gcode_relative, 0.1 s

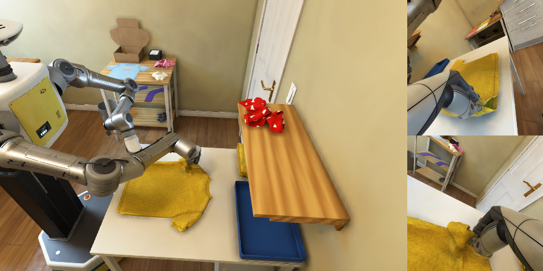R 714 82 844, 1 0 -100, 27 96 0, 0, tips 18 48 131, 22 63 135, 5 59 134, -11 56 132. L 422 65 835, 2 -2 -100, -60 80 -3, 0, tips 18 -46 134, 26 -56 136, 5 -55 135, -11 -52 132. Base. Camera 783 -682 1697, -1 76 -65, 100 5 4

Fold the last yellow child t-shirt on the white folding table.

T1 G91 G1 X-0.4 Y-7.4 Z2.3 A0.1 B-0.2 C0.6 S0.0
T2 G91 G1 X-0.7 Y-4.4 Z1.3 A0.1 B0.4 C-0.8 S0.0
